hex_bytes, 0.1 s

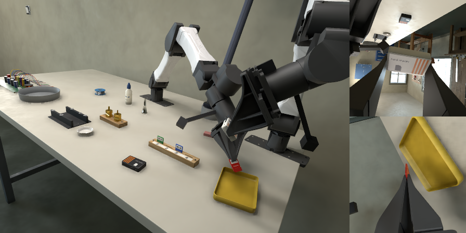R 160 262 430, 37 61 -70, -28 79 54, 2. L 137 169 392, -78 58 23, -34 -8 -94, 54. Camera 335, 4 37 93, 100 -10 0

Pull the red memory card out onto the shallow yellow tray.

80781F87A800800800FFF800800800800800800693
